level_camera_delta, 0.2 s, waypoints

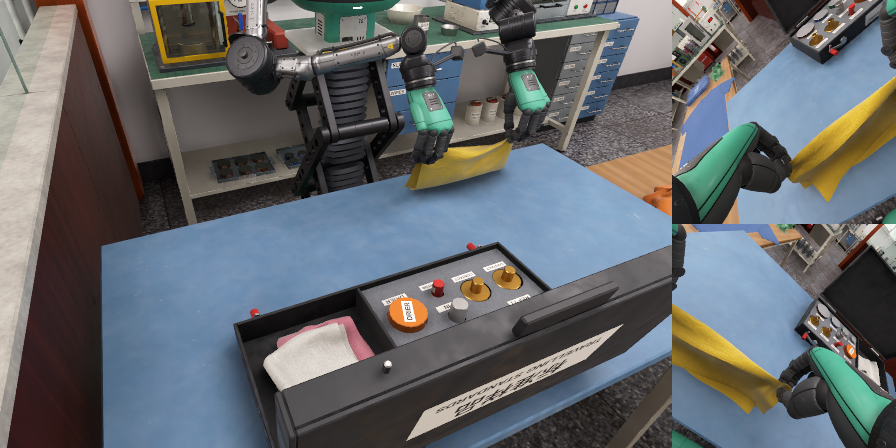R 195 435 806, -8 99 14, 46 16 -87, 0, tips 14 44 121, 19 57 125, 5 55 124, -13 51 122, -28 53 110. L 397 434 901, -6 99 14, -37 -15 92, 0, tips 15 -45 122, 18 -58 125, 4 -54 124, -13 -51 122, -28 -53 109. Base. Camera 546, 0 61 79, 100 -1 0

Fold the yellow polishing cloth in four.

R509507482502500501500t505525487i500482492m500492497r500500500l500500500 L509507482502500501500t504474486i501518493m501505497r500500500l500500500 B500500500
